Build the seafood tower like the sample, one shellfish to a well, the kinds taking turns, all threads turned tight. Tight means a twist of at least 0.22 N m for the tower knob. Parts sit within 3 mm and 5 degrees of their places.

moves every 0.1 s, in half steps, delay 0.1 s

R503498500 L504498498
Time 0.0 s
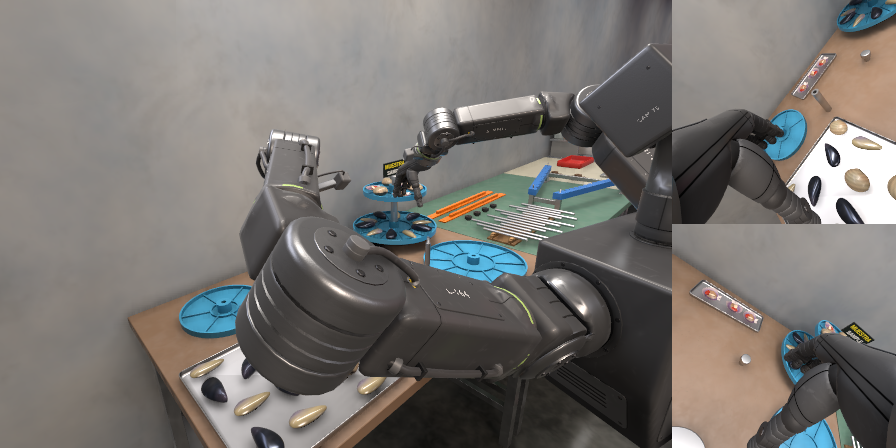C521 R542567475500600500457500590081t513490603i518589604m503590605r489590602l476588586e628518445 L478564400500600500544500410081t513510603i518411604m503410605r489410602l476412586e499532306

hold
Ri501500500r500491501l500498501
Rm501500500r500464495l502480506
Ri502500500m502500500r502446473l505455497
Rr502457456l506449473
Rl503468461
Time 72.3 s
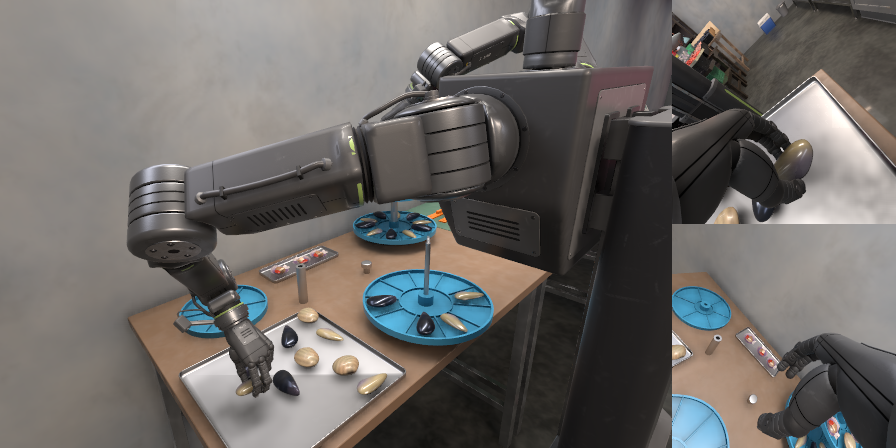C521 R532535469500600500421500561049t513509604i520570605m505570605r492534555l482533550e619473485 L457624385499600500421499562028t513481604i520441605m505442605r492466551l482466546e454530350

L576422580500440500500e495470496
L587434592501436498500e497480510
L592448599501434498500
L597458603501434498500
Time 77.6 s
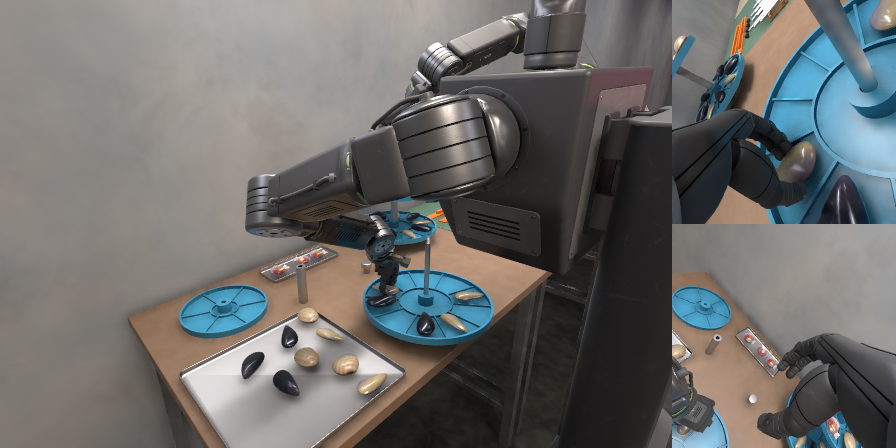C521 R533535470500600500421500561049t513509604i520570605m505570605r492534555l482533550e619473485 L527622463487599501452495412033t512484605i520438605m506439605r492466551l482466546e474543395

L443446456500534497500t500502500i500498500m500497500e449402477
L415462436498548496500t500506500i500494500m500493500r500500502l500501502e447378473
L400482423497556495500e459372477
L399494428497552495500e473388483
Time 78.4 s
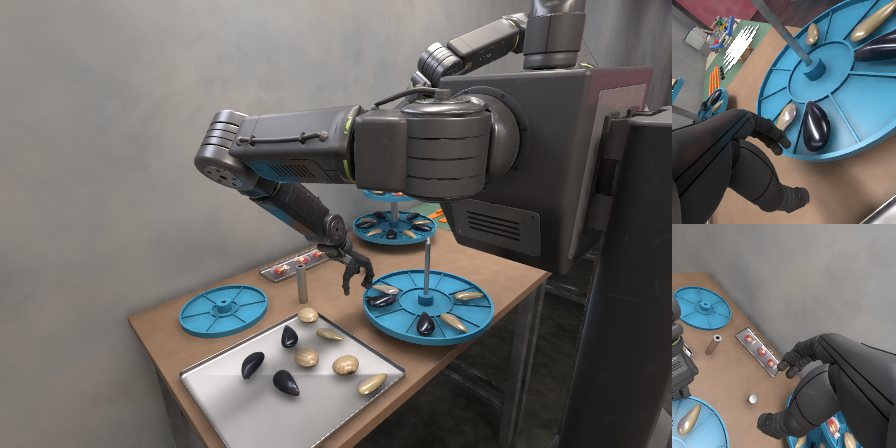C521 R533535470500600500421500561049t513509604i520570605m505570605r492534555l482533550e619473485 L506614448490599504421495438046t512490605i520432605m506431605r492466555l482468550e462519387

L397514424497554495500e471570391
L385514414497560495500e480558404
L379516411497564495500e490542427
L379516411497564495500e495530452
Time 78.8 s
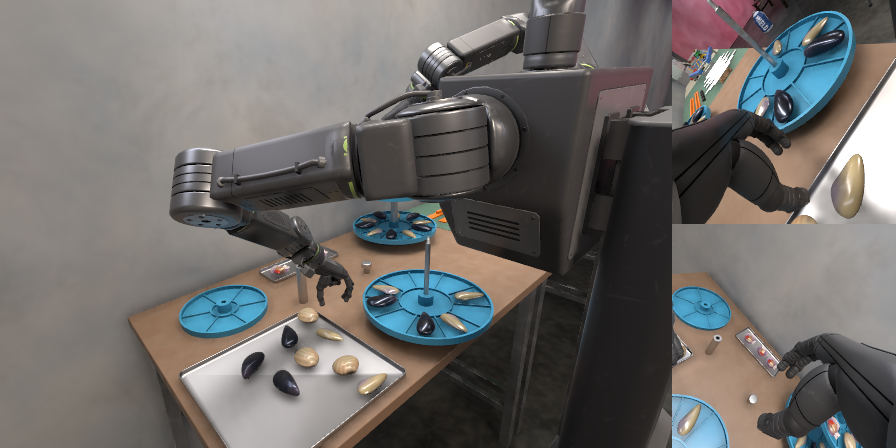C521 R532535469500600500421500561049t513509604i520570605m505570605r492534555l482533550e619473485 L492616438494600504409496460046t512490605i520432605m506431605r492466555l483468550e457530370

L378516413495566496500e499520476
L378516413495564496500e502514488
L378516413494564498500e503512505
L385516416493560499500e505508517
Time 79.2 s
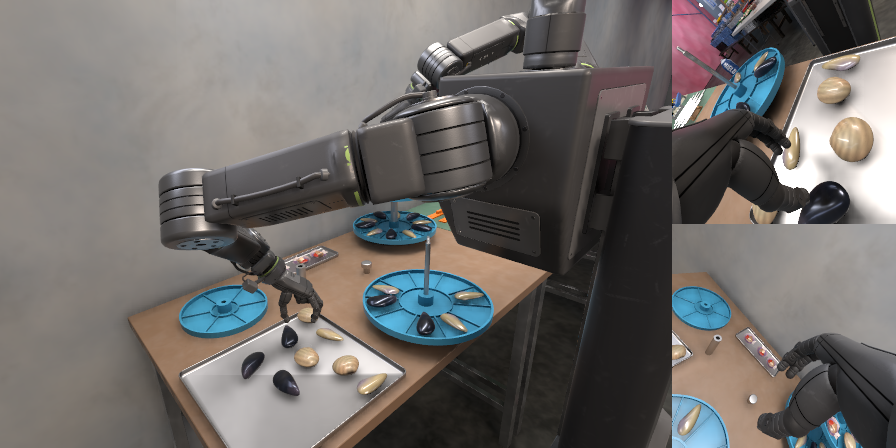C521 R532535469500600500421500561049t513509604i520570605m505570605r492534555l482533550e619473485 L473619425498600504400498493046t512490605i520432605m506431605r492466555l483468550e456534363

L394514424493556499500e507506526
L413512436494546501500e506502531
L430508450496536502500e506498528
L456504469
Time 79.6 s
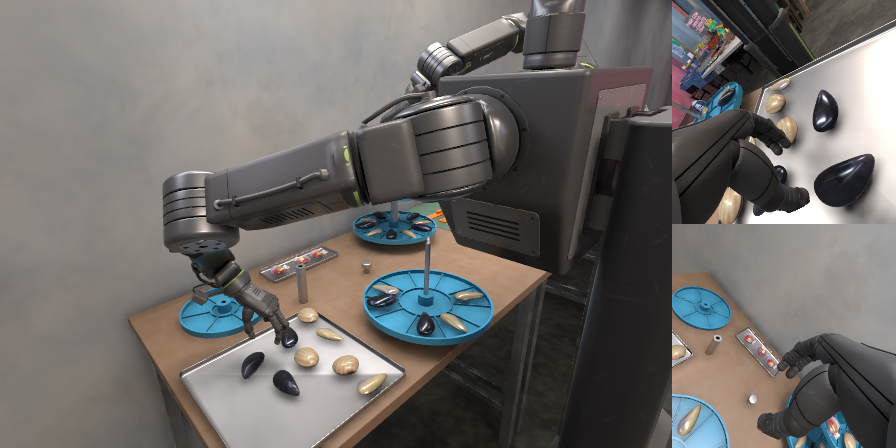C521 R532535469500600500421500561049t513509604i520570605m505570605r492534555l482533550e619473485 L456621412501600502403501523046t512490605i520432605m506431605r492466555l483468550e457535365

hold
L492500494
hold
hold
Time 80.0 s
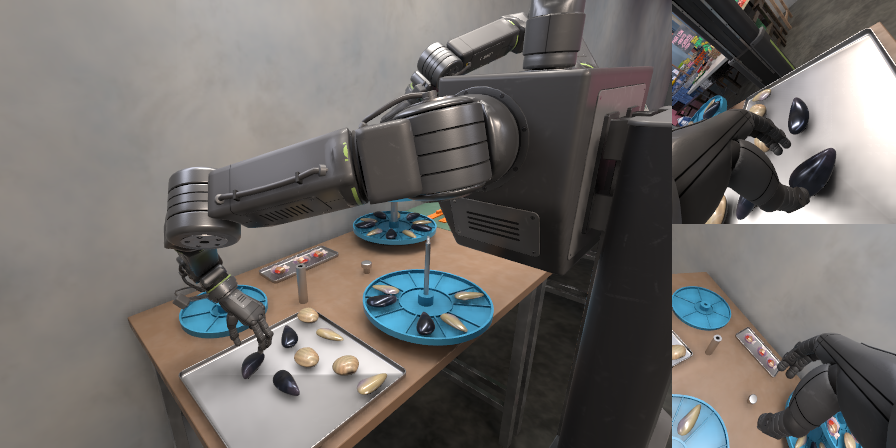C521 R532535469500600500421500561049t513509604i520570605m505570605r492534555l482533550e619473485 L450622408501600501405500532046t512490605i520432605m506431605r492466555l483468550e457534367

L501498498499500502500
L501502498
L503518500
L503534500
L503544500
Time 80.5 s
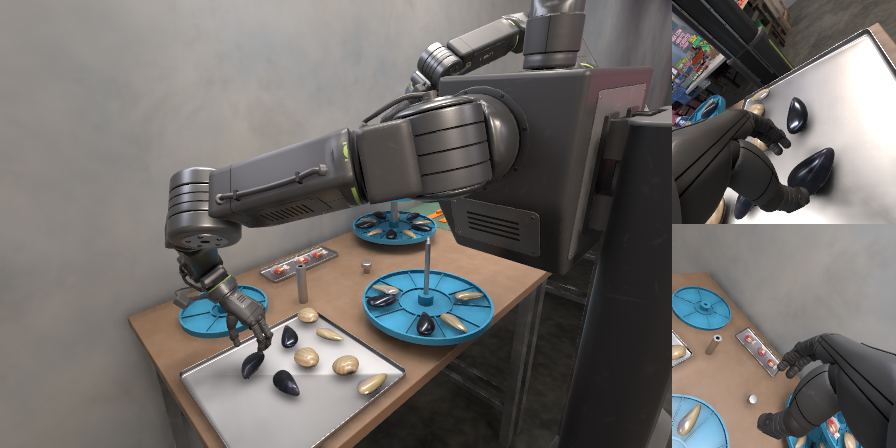C521 R532535469500600500421500561049t513509604i520570605m505570605r492534555l482533550e619473485 L450622408500600500405500532046t512490605i520432605m506431605r492466555l483468550e457535367

L503546500
L503540500
L501532498t500496500i500503500m500503500
L501520498t500495500i500505500m500505500
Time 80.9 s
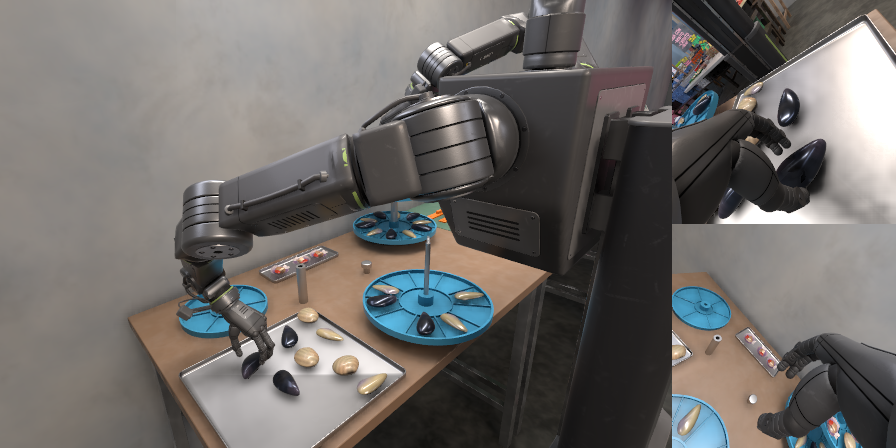C521 R532535469500600500421500561049t513509604i520570605m505570605r492534555l482533550e619473485 L450630409500600500405500532046t512490605i520432605m506431605r492466555l483468550e460540370

L501512498t500495500m500505500
Lt500496500i500505500m500505500
Lt500496500i500505500m500505500
Lt500501500i500505500m499500500
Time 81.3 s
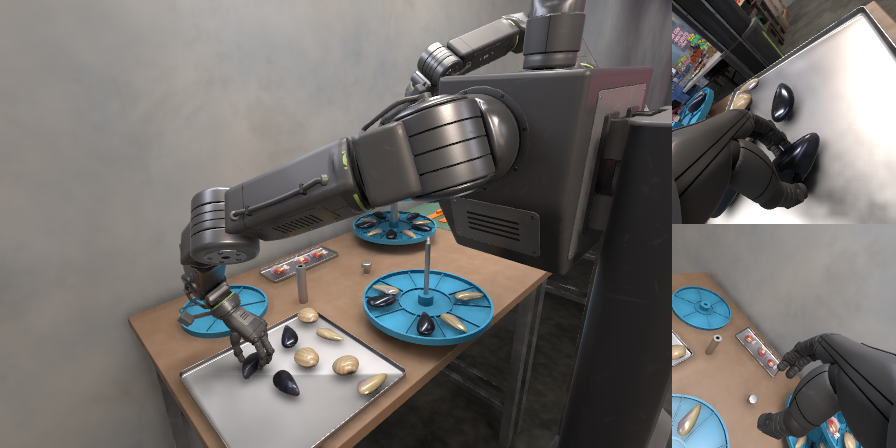C521 R532535469500600500421500561049t513509604i520570605m505570605r492534555l482533550e619473485 L450633409500600500405500532036t512485605i520437605m506436605r492466555l483468550e461543372

Lt500499500i501500500m500501500
Lt501494499i500501500m500503499
Lt501488498i500503499m500505498r499500498l500500498
L503494497t501487497i499505499m500506498
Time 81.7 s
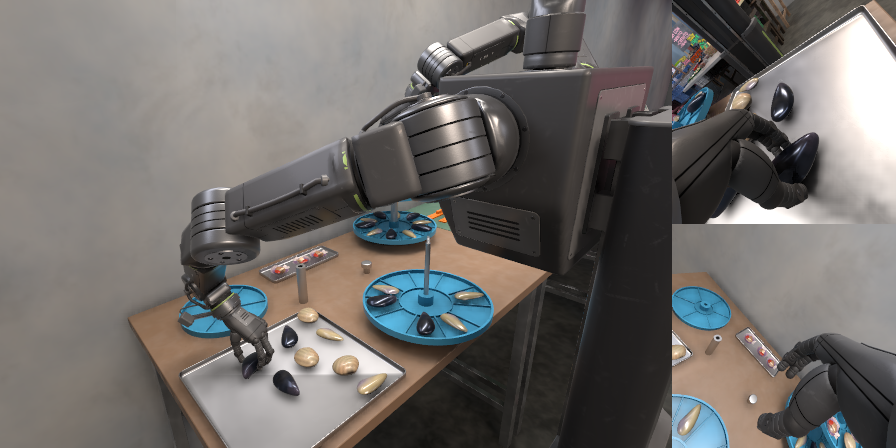C521 R532535469500600500421500561049t513509604i520570605m505570605r492534555l482533550e619473485 L450633409500600500405500532035t512486605i520439605m505437605r492466555l483468550e461543372

L504486498r500500498
L507468501i499506499m500507499r500500498l501500498
L515452507500496500500t500491499i499507499r500500498e482462488
L532436521500490500500r500500498l501500498e479448485
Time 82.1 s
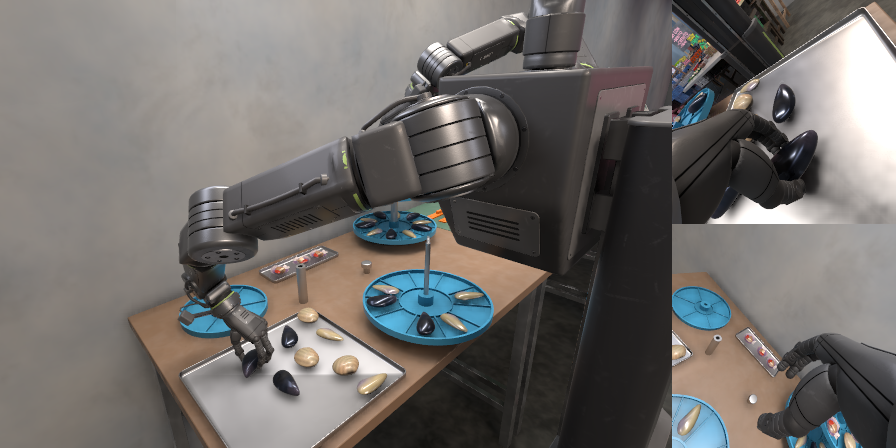C521 R532535469500600500421500561049t513509604i520570605m505570605r492534555l482533550e619473485 L450632409500600500405500532030t513481604i520440605m506439605r492466553l482467548e460542371

L554426539500484500500i500506499r500500498l500500498
L580428557500480500500t500489498i500505499r500500498l500500498
L598434570500476500500
L613448580500474500500r500500498l500499498e499472520
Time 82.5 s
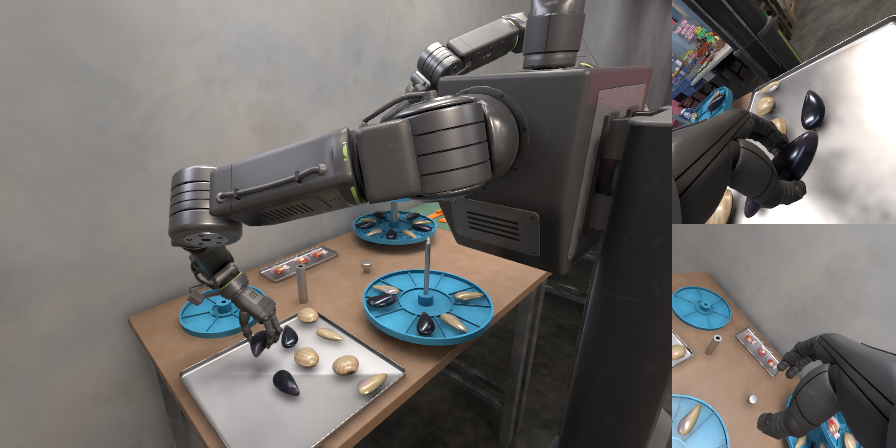C521 R532535469500600500421500561049t513509604i520570605m505570605r492534555l482533550e619473485 L457621414499600500403499526030t513482604i520441605m506440605r492466550l483467545e457533368

L618456586501474498500e505480538
L623466590500474497500e512486549
L624474588500474497500t501489498r500499499l500499499e517494555
L624480591501472498500e522498562
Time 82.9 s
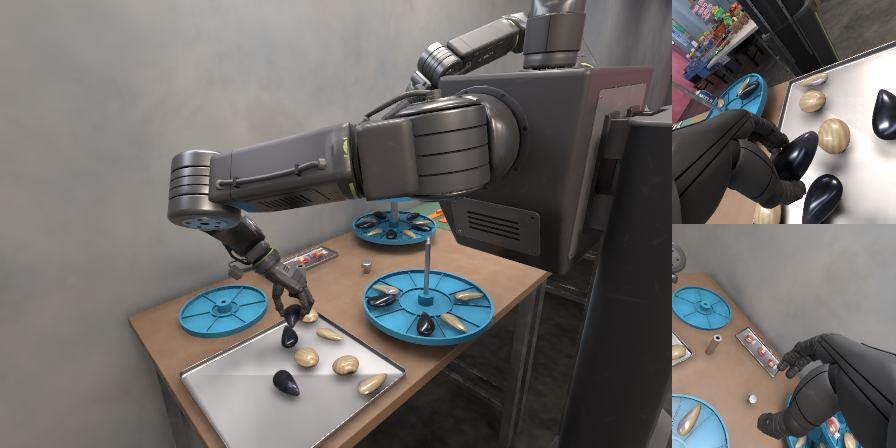C521 R532535469500600500421500561049t513509604i520570605m505570605r492534555l482533550e619473485 L474614427499600500401499512030t512482604i520441605m506440605r492466549l482466544e457529372

L626484590501472498500e526500566
L627488591501472498500e533502571
L627492591501472498500r499499499l500499500e541504580
L626494593501472498500e548506583
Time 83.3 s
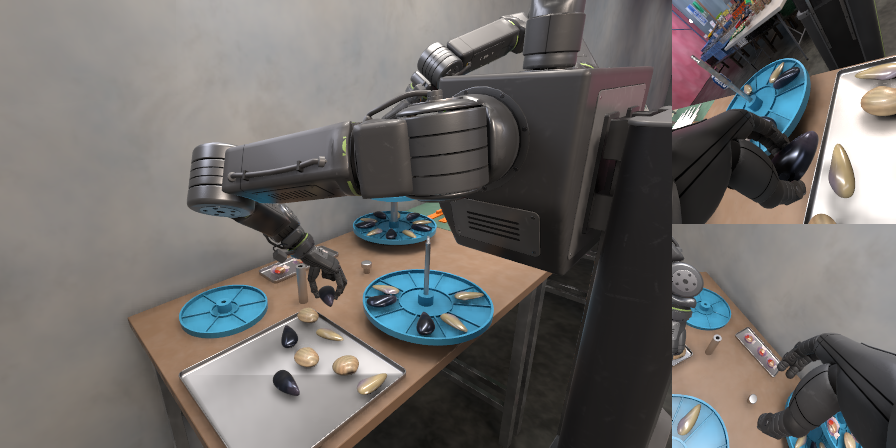C521 R532535469500600500421500561049t513509604i520570605m505570605r492534555l482533550e619473485 L492612441499600499400499498030t513482604i520441605m506440605r492465548l482466543e461528382

L626496593503474500500e554506583
L626500593503474500500e563510585
L626504593503474500500e569520583
L624508591503472500500e576530578
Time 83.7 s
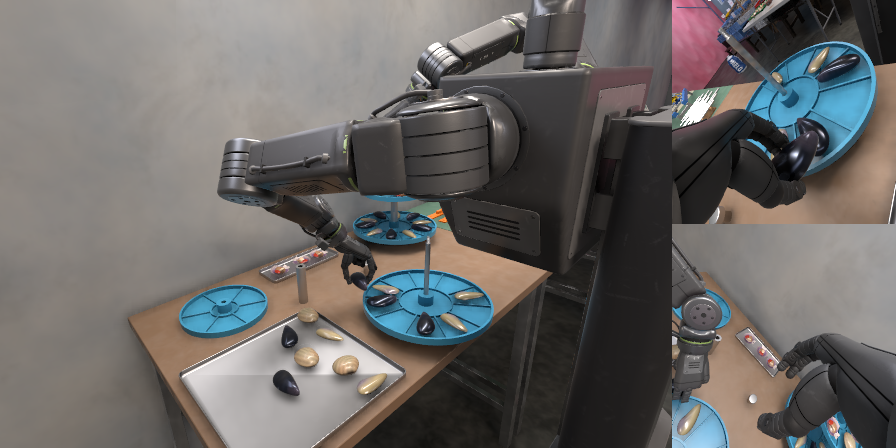C521 R533535469500600500421500561049t513509604i520570605m505570605r492534555l482533550e619473485 L511611455499600499401499484030t513482604i520441605m506440605r491464547l482465543e468529395

L622516587501472498500e583534573
L610524580503474500500e586536568
L595534567503478500500e582544554
L569540549503484500500e567550534
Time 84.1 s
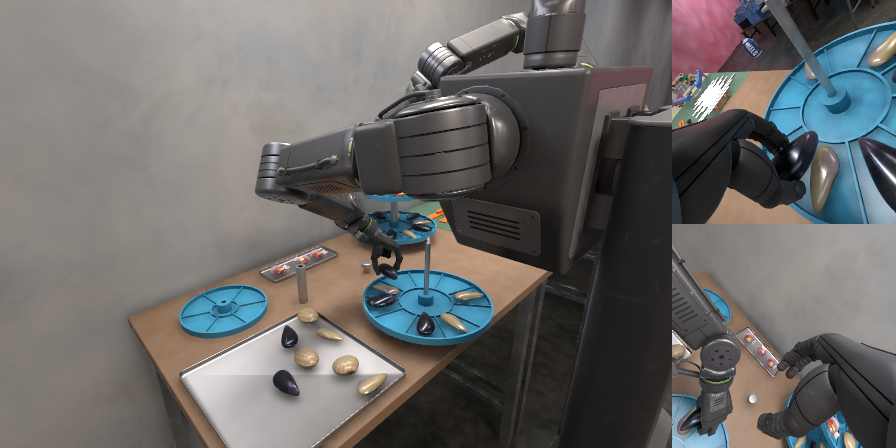C521 R533535470500600500421500561049t513509604i520570605m505570605r492534555l482533550e619473485 L530613469499600499405499470030t513482604i520441605m506440605r491464547l482465543e480533407

L544540531503488500500e550554515
L523528513
L509516505
hold
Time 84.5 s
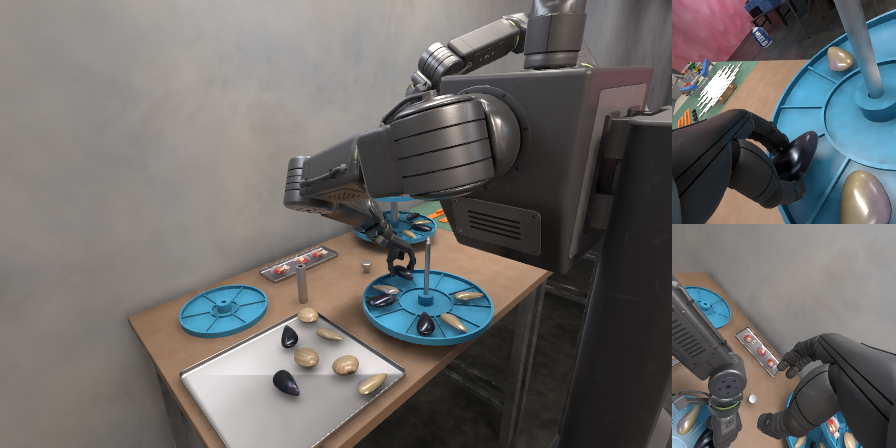C521 R533535470500600500421500561049t513509604i520570605m505570605r492534555l482533550e619473485 L539619476500600499407499463030t513482604i520441605m506440605r491464547l482465543e489540411

hold
hold
hold
L498506496500506500500
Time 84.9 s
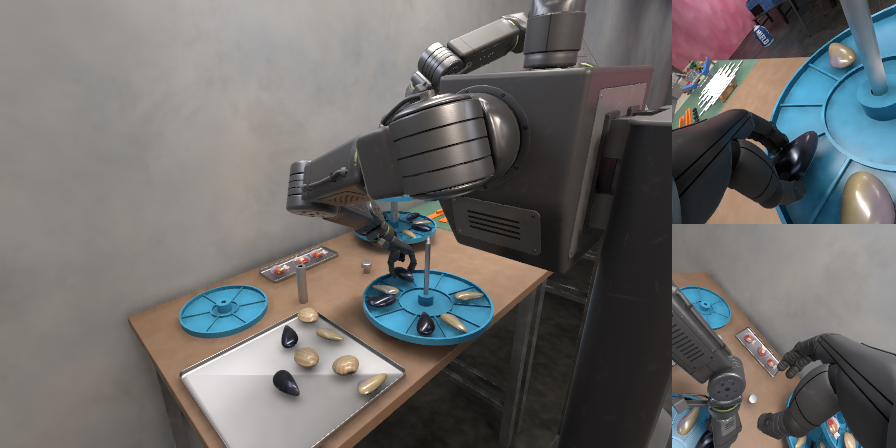C521 R533535470500600500421500561049t513509604i520570605m505570605r492534555l482533550e619473485 L539620476500600500407500462030t513482604i520441605m506440605r491464547l482465543e490541411

L497512497500512500500t501491499i500504499m500504499
L497516497500512500500t500497500i500501500m500501500e515530494
L498514496t500501500i500499500m500499500e512530495
Lt500501500i500499500m500499500e506526492
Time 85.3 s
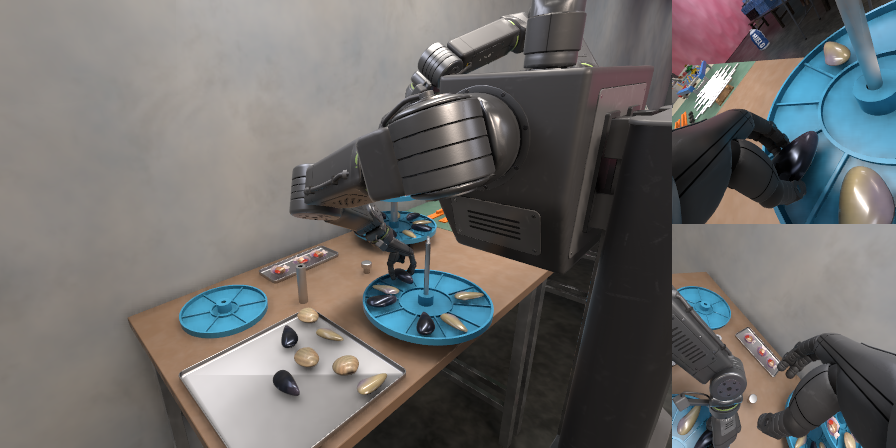C521 R533535470500600500421500561049t513509604i520570605m505570605r492534555l482533550e619473485 L539622476500600500406500466030t513483605i520440605m506440605r491464547l482465543e491543411

L498504496t500502500i500498500m500498500
Lt500502500i500498500m500498500
L500498497t500504500i500496500m500496500e502514494
L500494497i500496500e501512496
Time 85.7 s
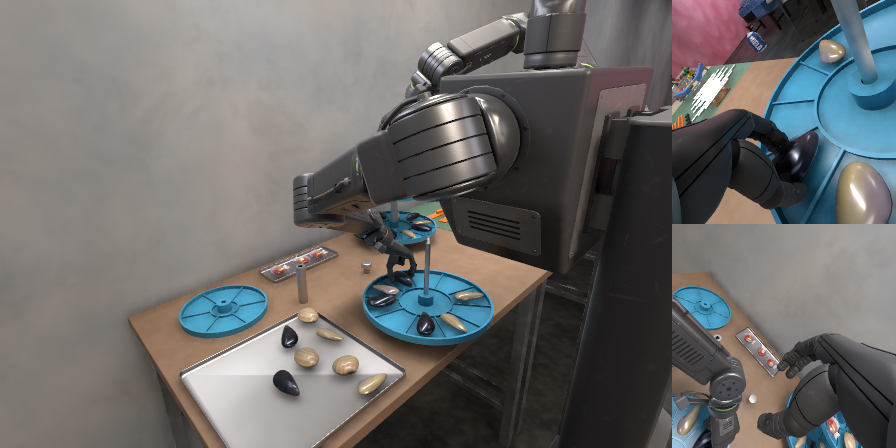C521 R533535470500600500421500561049t513509604i520570605m505570605r492534555l482533550e619473485 L538623476500600500405499467035t512485605i520438605m506437606r491464547l482465543e492546409

L500488497t500502500r500501503l500500502e498512493
L498472496e489502491
L495454493r500501502e478494489
L483432486500502500500r500500502l500500501
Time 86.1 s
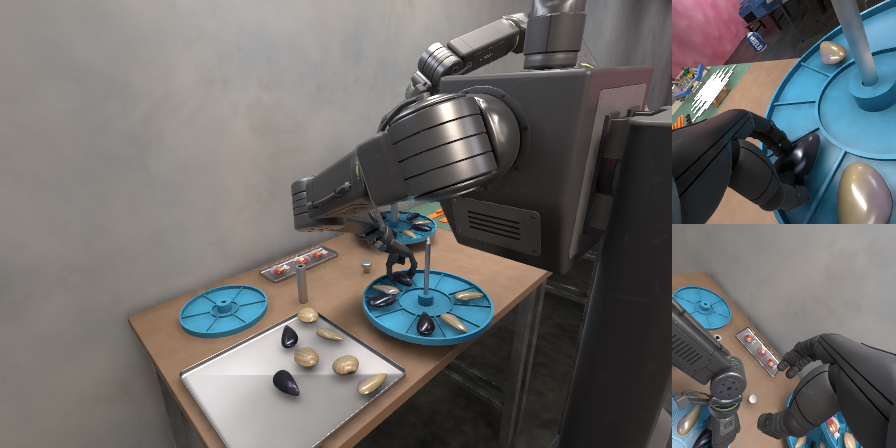C521 R533535470500600500421500561049t513509604i520570605m505570605r492534555l482533550e619473485 L538622476499600500405499468041t512488605i520434605m506434606r491465549l481465544e491548408

L466420475500504500500t500502500i500497500m500498500r500501503l501502503
L442430458500506500500r500501504l500501503
L419450441500508500500r500501504
L399480428500508500500r500500502l500500501e423486430
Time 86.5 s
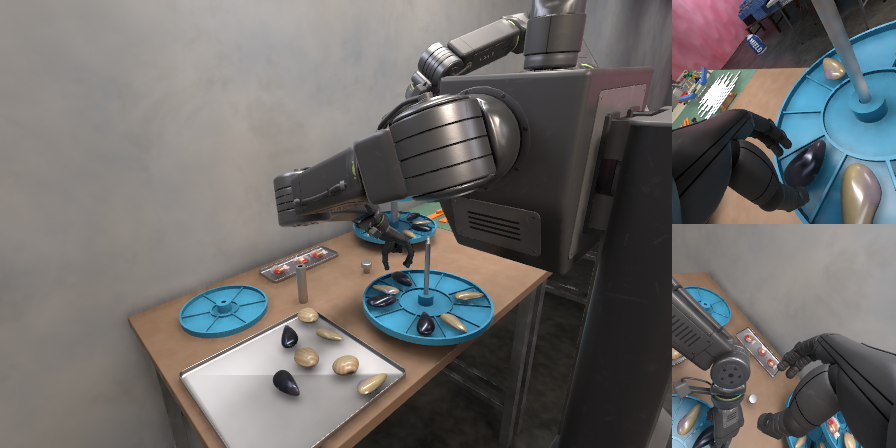C521 R533535470500600500421500561049t513509604i520570605m505570605r492534555l482533550e619473485 L534611474499600500405499469044t512489605i520432605m506433606r491466553l482466547e483543405

L387504420498510499500r500500502l500500501e429496419
L381520415498508499500e436502417
L379528414498510499500e445506416
L379530414500508500500l501500501e452508417
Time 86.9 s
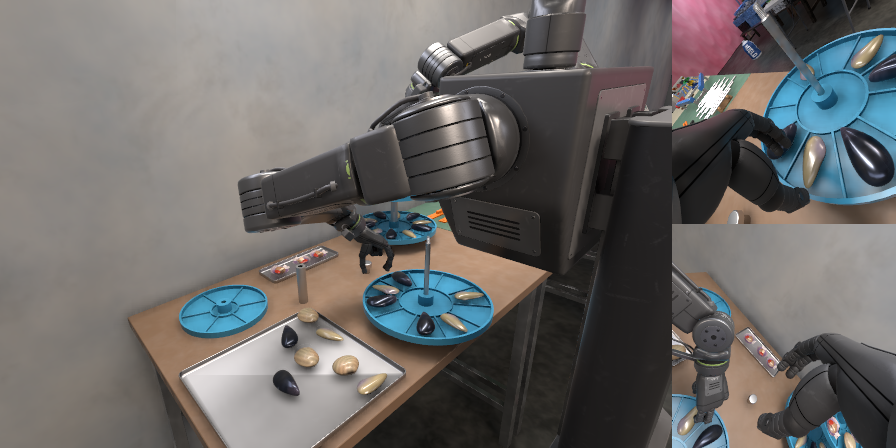C521 R533535469500600500421500561049t513509604i520570605m505570605r492534555l482533550e619473485 L518610463499600500404500473046t512490605i520432605m506432606r491467555l481466548e471542393

L381530415500508500500e459508420
L381530415500508500500e465506422
L381530415500508500500l500501500
L379528417499508502500
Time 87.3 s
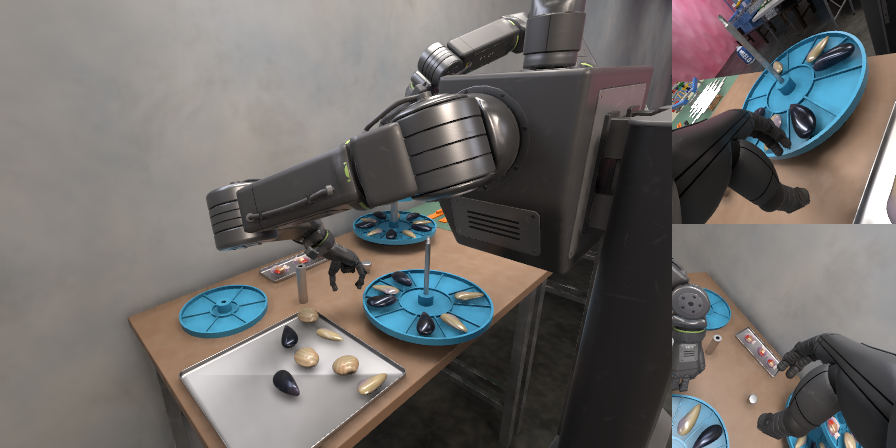C521 R533535469500600500421500561049t513509604i520570605m505570605r492534555l482533550e619473485 L499614450500600501403500478046t512490605i520432605m506432606r491467556l482466549e464543380

L381528418499508502500l500501500
L388528422497508500500l500500501
L396526428500508500500e490502461
L414522438
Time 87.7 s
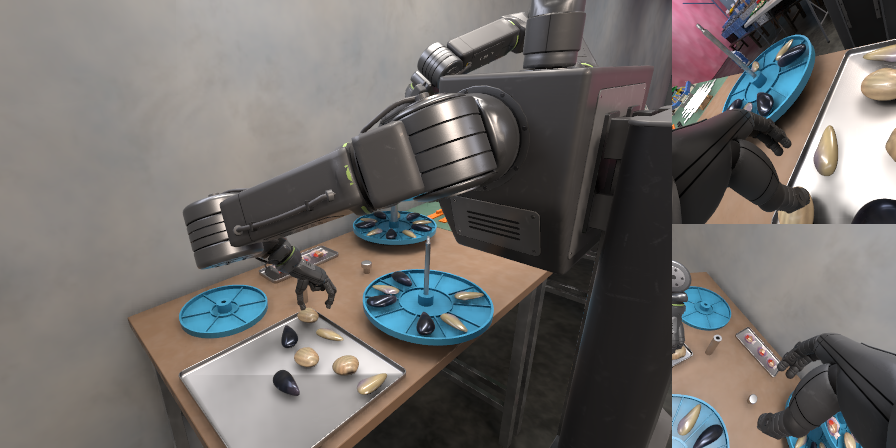C521 R532535469500600500421500561049t513509604i520570605m505570605r492534555l482533550e619473485 L481619437500600501402500482046t512490605i520432605m506432606r491467556l482467550e461544369

L432516450500506500500
L457510467
hold
hold
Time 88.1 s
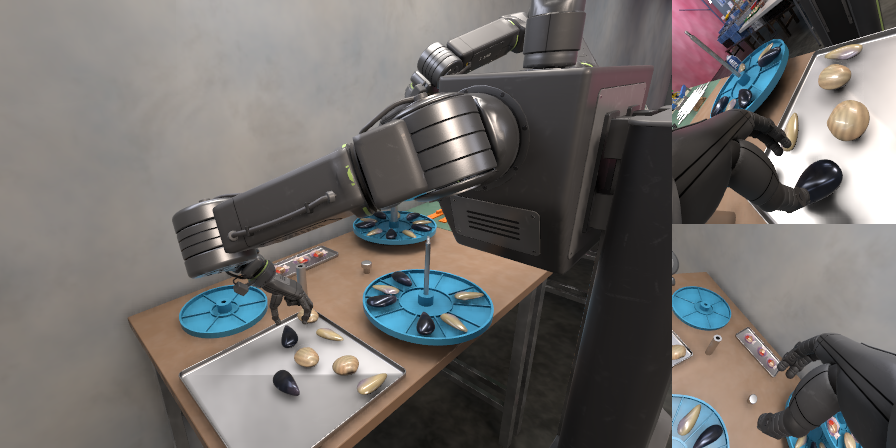C521 R532535469500600500421500561049t513509604i520570605m505570605r492534555l482533550e619473485 L469622429500600501401500485046t512490605i520432605m506432606r491467556l482467550e460544364

hold
hold
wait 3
L503498500
hold
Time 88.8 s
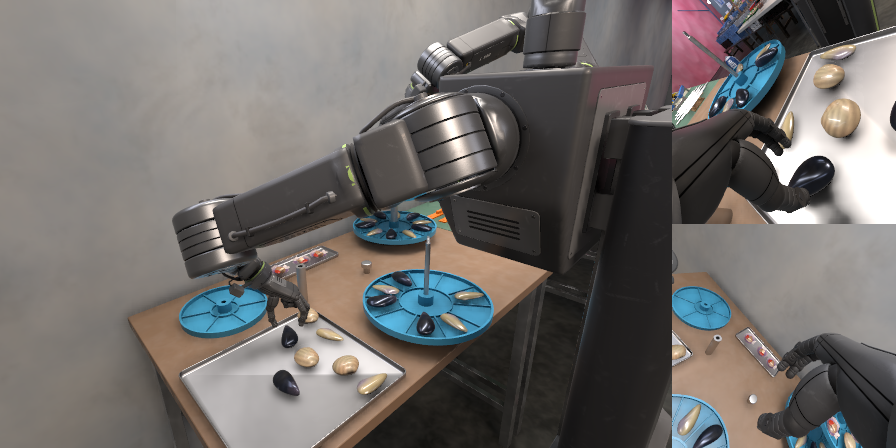C521 R532535469500600500421500561049t513509604i520570605m505570605r492534555l482533550e619473485 L468622428500600500401500485046t512490605i520432605m506432606r491467556l482467550e460544364

hold
L503514500500498500500
L503532500
L503546500
L503548500500498503500
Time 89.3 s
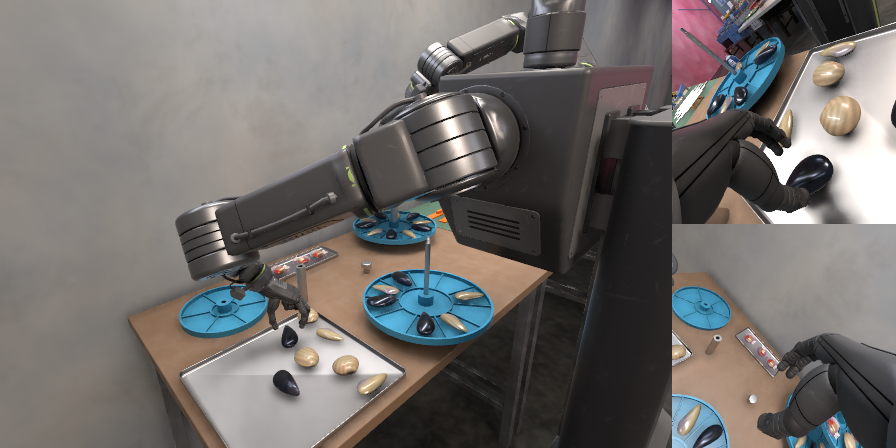C521 R532535469500600500421500561049t513509604i520570605m505570605r492534555l482533550e619473485 L468625428500600500401500485046t512490605i520432605m506432606r491467556l482467550e460545365

L501540498
L501532498t500497500i500503500m499503500
L501520498500500500500t500495500i500505500m499506500
L501512498i500505500
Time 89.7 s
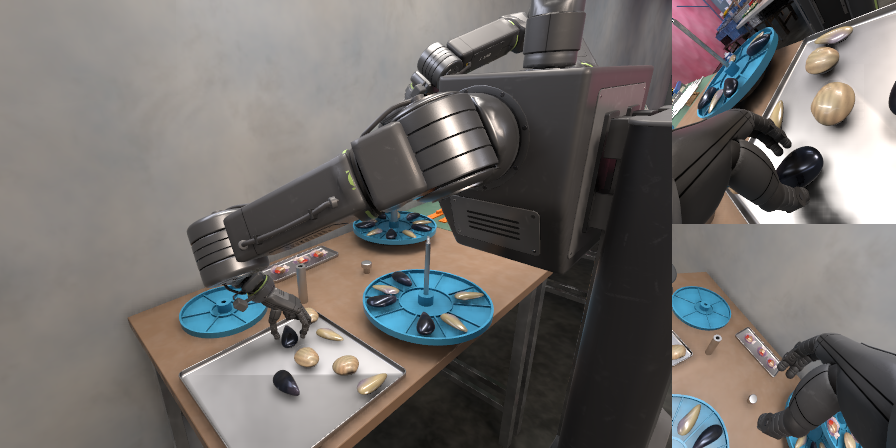C521 R532535469500600500421500561049t513509604i520570605m505570605r492534555l482533550e619473485 L468632428499600500401499484043t512489605i520433605m505434606r491467556l482467550e463549367

Lt500495500i500505500m500506500
L501502498t500495500i500505500m500506500
Li500505500m500506500
Lt500498499i500501499m500501499
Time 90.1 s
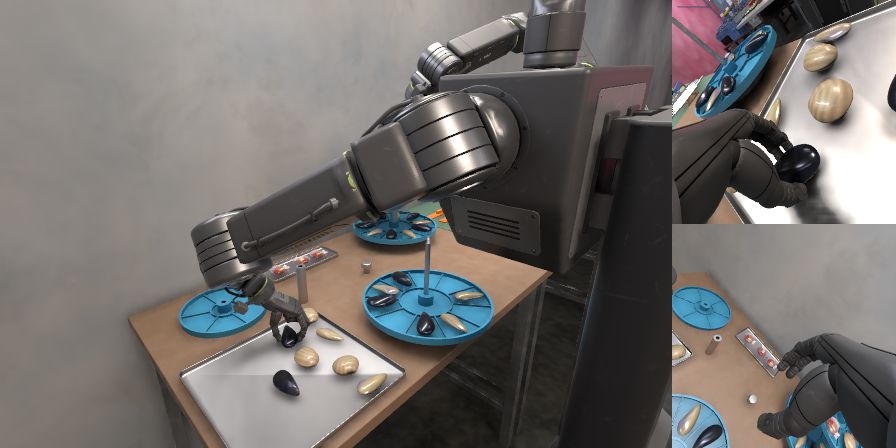C521 R532535469500600500421500561049t513509604i520570605m505570605r492534555l482533550e619473485 L468633428500600500401500484033t512485605i520438605m505440606r491467556l482467550e464550368

Lt501493498i499502499m500502498r500500499l501500499
Lt501488498i499504499m500504498r500500497l501500498
L501494498t501488498
L503486500i499506499m500506498l501500498
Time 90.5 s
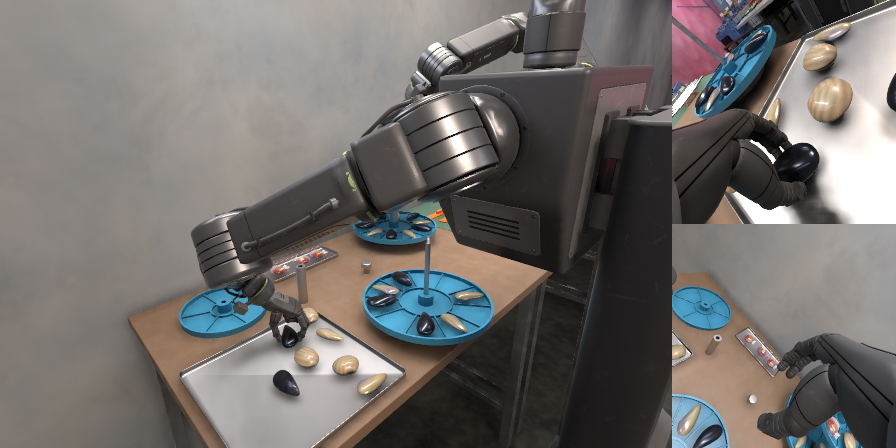C521 R532535469500600500421500561049t513509604i520570605m505570605r492534555l482533550e619473485 L468633428500600500401500484031t513483604i520439605m505441605r491467554l482467549e464550368

L506470499500498500500t500489498i499507499m500507498r500500498l501500498
L513452497500496500500r500500498e481470476
L533432494500488500500r500500498l500500498e471458463
L559420491500482500500
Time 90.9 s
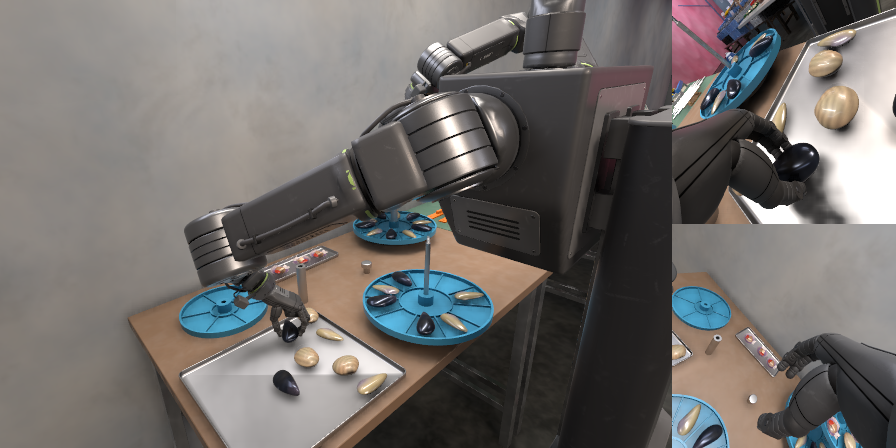C521 R532535469500600500421500561049t513509604i520570605m505570605r492534555l482533550e619473485 L469628428500600500401500483030t513483604i520439605m505441605r492467552l483467547e462548366

L591420489500476500500i500506499m500505499r500500498l500500498
L618428485500472500500
L638444486501468498500r500499498l500499498
L650458483501468498500
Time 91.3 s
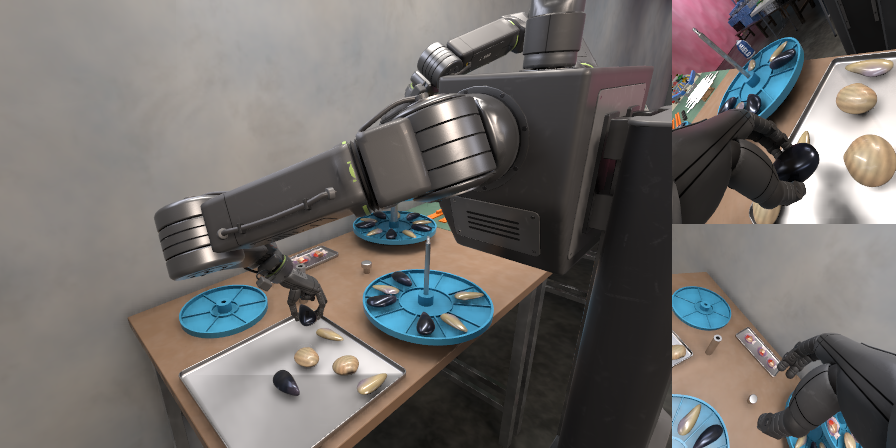C521 R532535469500600500421500561049t513509604i520570605m505570605r492534555l482533550e619473485 L482617427498600500404498471030t512483604i520439605m505441605r492467550l482467545e458541358

L655470484501468496500e495488493
L658480484500468497500m500506498r500499499l500499499
L659486485500468497500
L661488487501468498500
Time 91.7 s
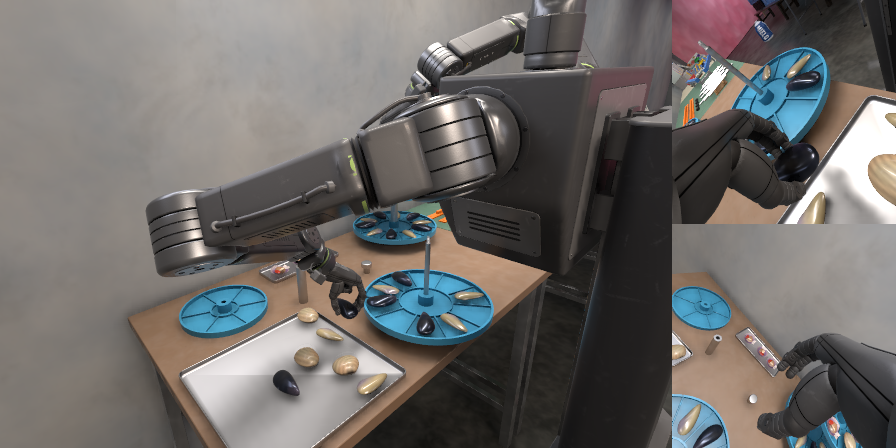C521 R532535469500600500421500561049t513509604i520570605m505570605r492534555l482533550e619473485 L505613425498600499411498455030t512483604i520440605m505441605r492466548l482465543e456538355

L661488489503468497500
L662488495503468497500t501488498r500499499
L659488501503468497500
L657490510503466497500
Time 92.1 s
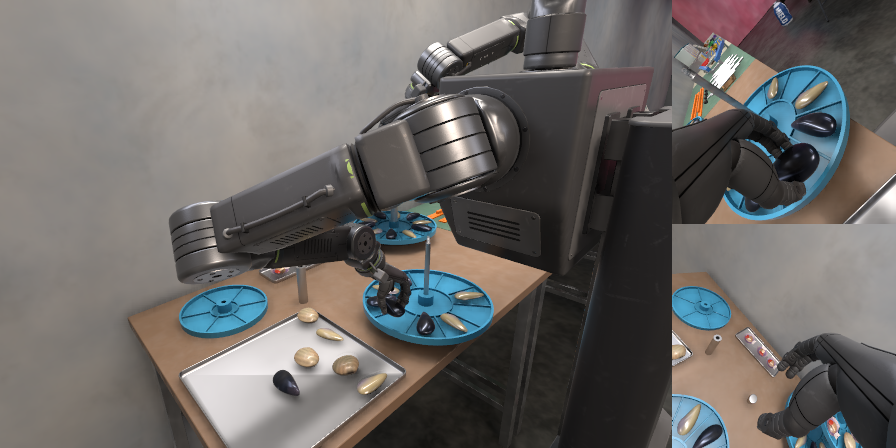C521 R532535469500600500421500561049t513509604i520570605m505570605r492534555l482533550e619473485 L530611424499600499419498441030t512483604i520440605m505441605r492465548l482465543e459544361

L654488520503466497500
L652490532501466498500
L648494543503466500500
L642504551503466500500
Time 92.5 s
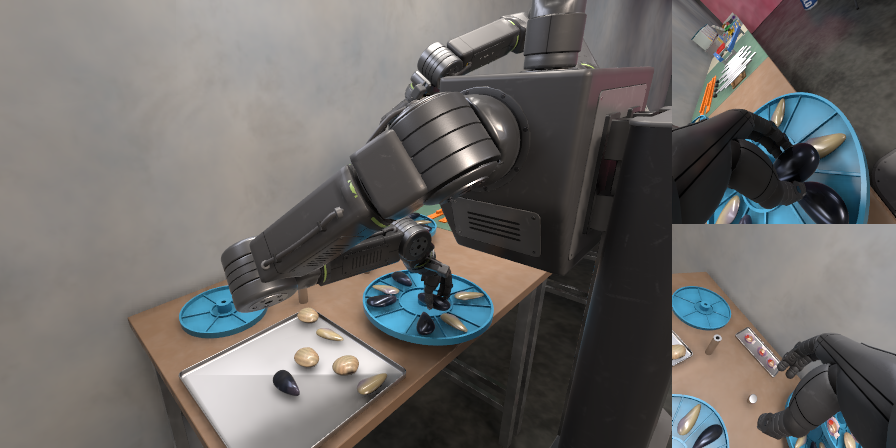C521 R532535469500600500421500561049t513509604i520570605m505570605r492534555l482533550e619473485 L553610427500600499431499428030t512483604i520440605m505441605r492464547l482465543e471561370

L624522550503470500500
L601542544501472498500
L567552529500480500500
L537554515502486501500
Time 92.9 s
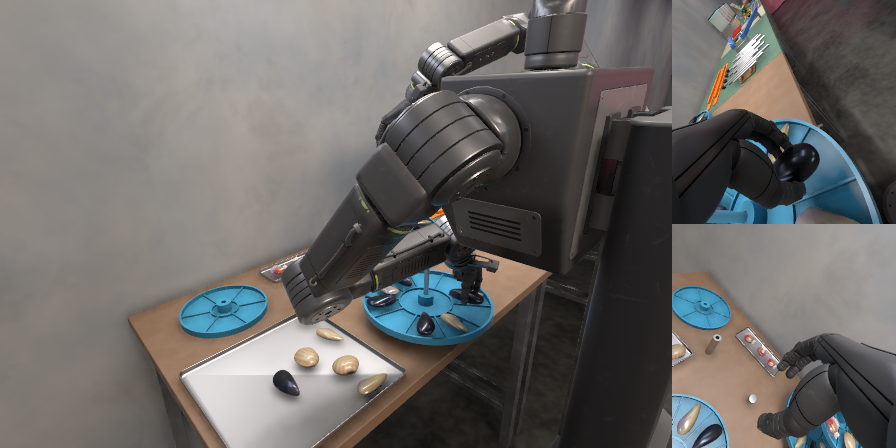C521 R533535470500600500421500561049t513509604i520570605m505570605r492534555l482533550e619473485 L572614435500600500443500418030t512483604i520440605m505441605r492464547l482465543e490574381

L515540504502492501500
hold
hold
hold
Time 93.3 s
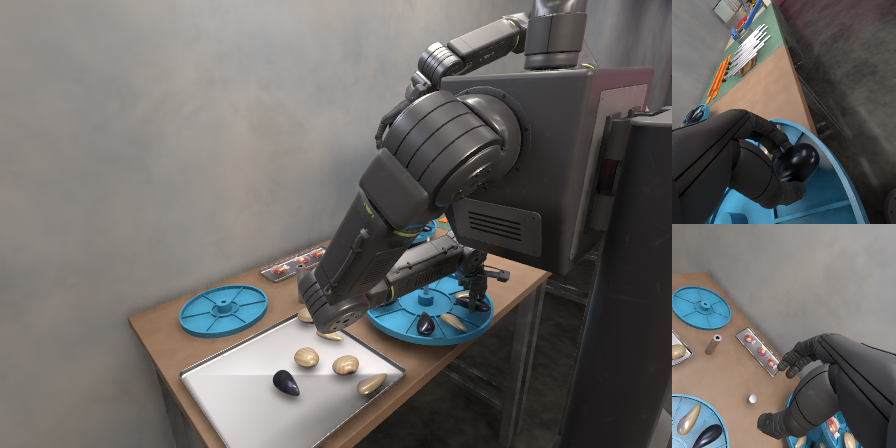C521 R533535469500600500421500561049t513509604i520570605m505570605r492534555l482533550e619473485 L575620436500600500447500415030t512483604i520440605m505441605r492464547l482465543e497578380

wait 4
L498500496
hold
hold
hold
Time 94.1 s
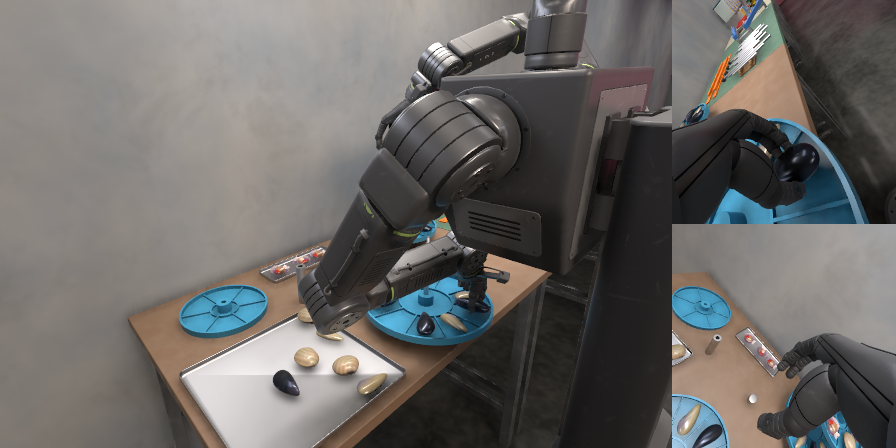C521 R533535470500600500421500561049t513509604i520570605m505570605r492534555l482533550e619473485 L575620436500600500447500415030t512483604i520440605m505441605r492464547l482465543e497578380

L498506499
L497514500t502491498i499504499m500504499
L497516500t501497500i500501500m500501500
L498514499t500501500i500499500m500499500
L500510497t499501500i500499500m500499500
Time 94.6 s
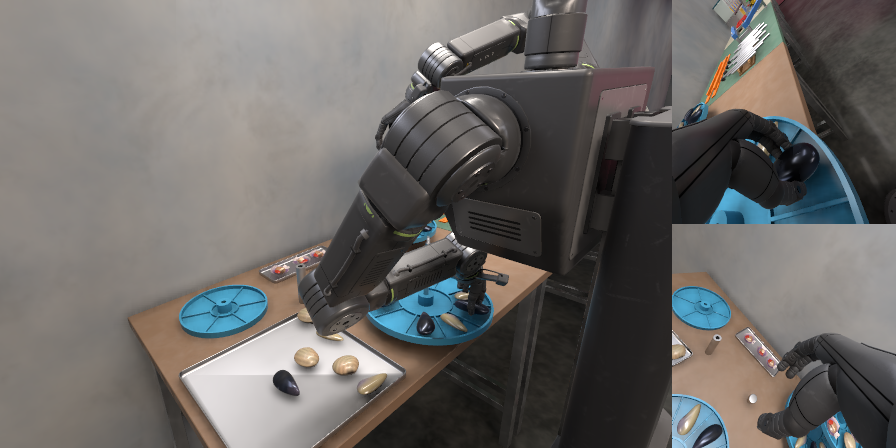C521 R533535470500600500421500561049t513509604i520570605m505570605r492534555l482533550e619473485 L575622437500600500447500415031t513483604i520439605m505441605r492464547l482465543e497578380

Lt499502500i500498500m500498500
Lt500502500i500498500m500498500
L500498497t500504500i500496500m500496500
L500494497t500503500i500497500m500495500r500500501l500501501
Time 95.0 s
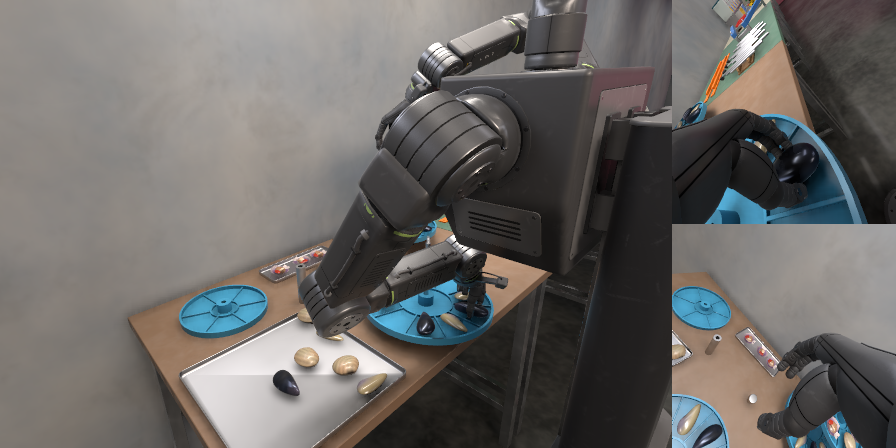C521 R533535470500600500421500561049t513509604i520570605m505570605r492534555l482533550e619473485 L575623437499600500447500415035t512486605i520437605m505439605r492464547l482465543e497579379

L500488497t500501500r500502503
L500474500500498500500r500501505l500502504e496490512
L500458503500492500500r500501503l500501503e499492514
L503440515500476500500r500500502l501501505e516498518
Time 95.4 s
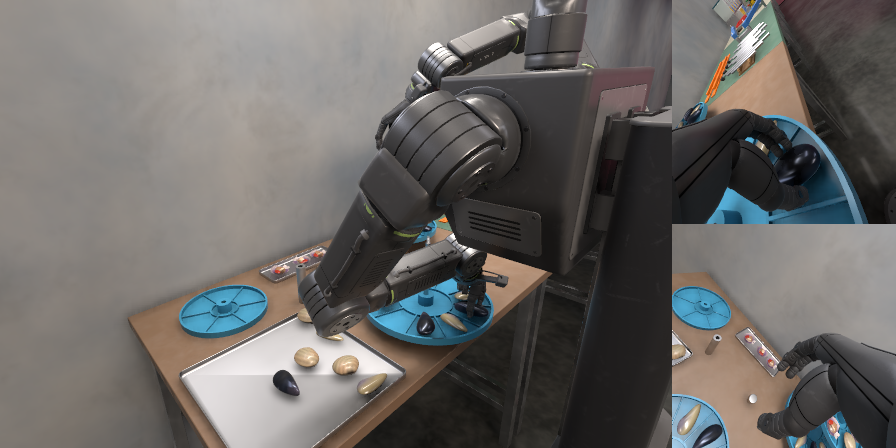C521 R533535470500600500421500561049t513509604i520570605m505570605r492534555l482533550e619473485 L575622437500600500448500415041t512488605i520434605m505434605r492466550l482466544e497578380

L507434529500458500500t500498500m500501500r500500504l501500504e539508522
L513448554500442500500t501494499i499503500m500503499r500500503e565514528
L517470574500436500500t500499500i500501500m500502500r500500503e575508541
L516494578501442498500i500501500e565494553
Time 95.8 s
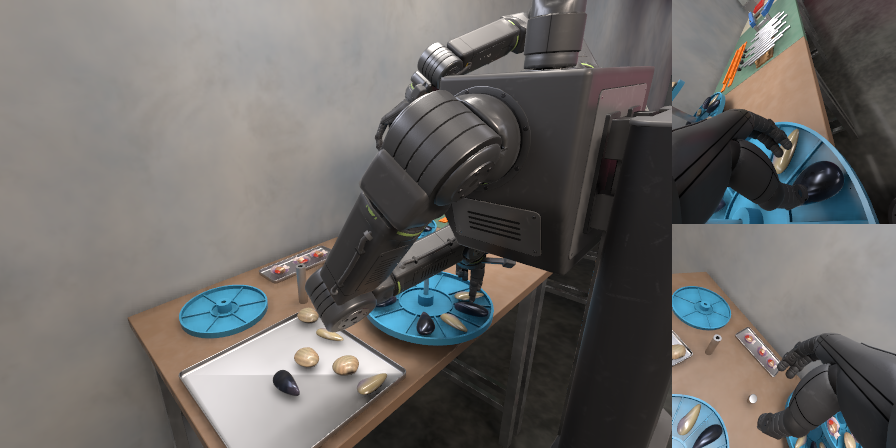C521 R533535469500600500421500561049t513509604i520570605m505570605r492534555l482533550e619473485 L576613441500600500463500407039t513486604i520435605m505435605r492466554l482467550e501579383

L516510570503452500500e546480561
L509512546503468500500e525478549
L504508524
hold
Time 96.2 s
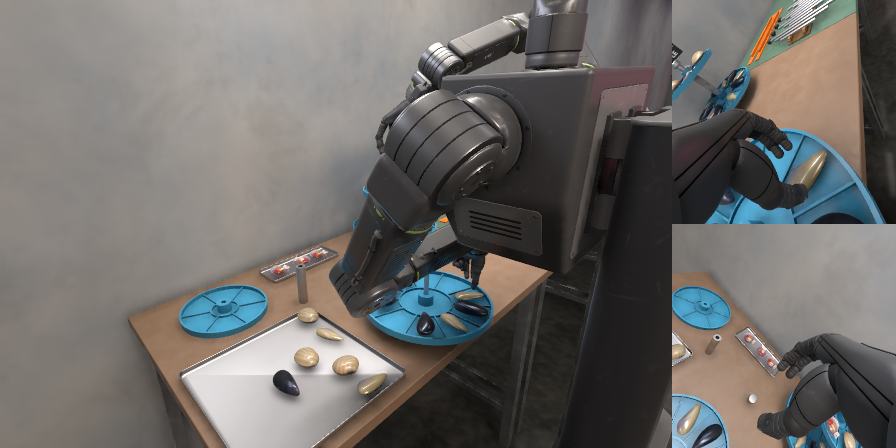C521 R533535470500600500421500561049t513509604i520570605m505570605r492534555l482533550e619473485 L578613452500600500490500400038t512486604i520436605m505436605r492466556l482467550e510577391

hold
hold
hold
L501516498e510512488
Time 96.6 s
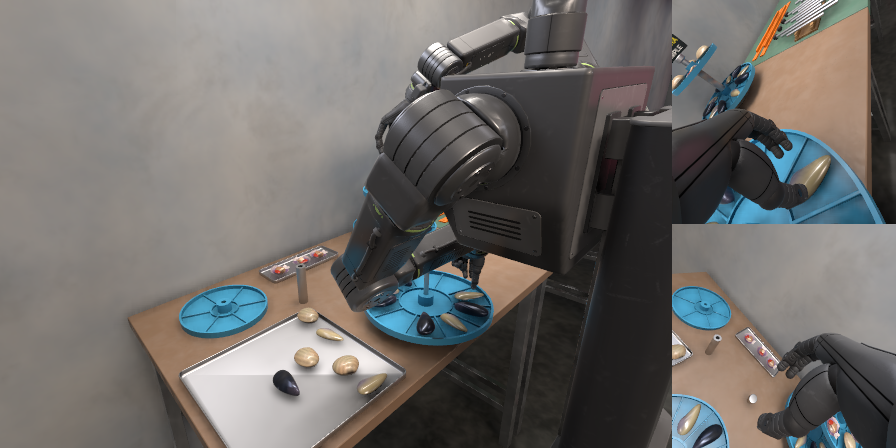C521 R533535469500600500421500561049t513509604i520570605m505570605r492534555l482533550e619473485 L578613453500600500493500400038t512486604i520436605m505436605r492466556l482467550e510576392

L501532498e518524471
L501546496e527532460
L501548496e528532456
L499544494e526528462
